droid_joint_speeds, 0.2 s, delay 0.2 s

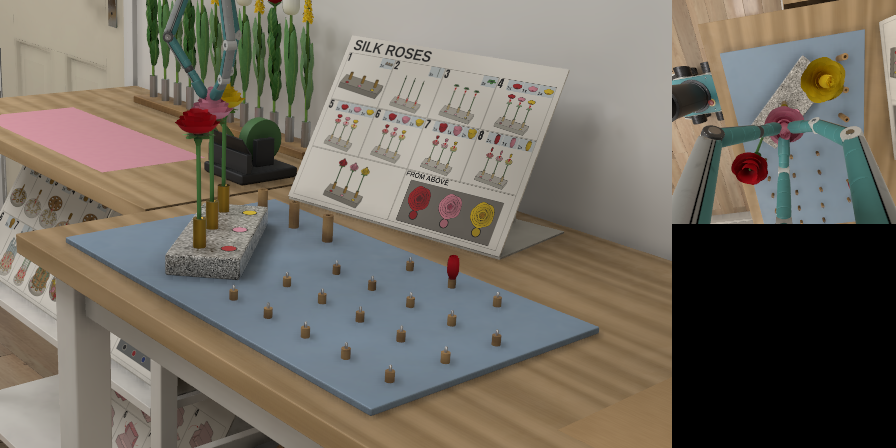R joints 96 27 -82 87 -87 100 -80, 532 -31 234, 0 0 -100, 78 -63 0, 9, tips 0 -10 198, 10 6 198, -9 5 198. Torso joints 349. Base. Camera -320 -1257 515, 64 71 -30, 76 -65 5

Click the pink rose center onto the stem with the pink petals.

[0.01, 0.02, 0.01, 0.02, 0.01, 0.01, 0.00, 0.92, 0.000, 0.000, 0.000, 0.000, 0.000, 0.000, 0.000, 0.000, 0.000, 0.001, 0.000, 0.000, 0.00]
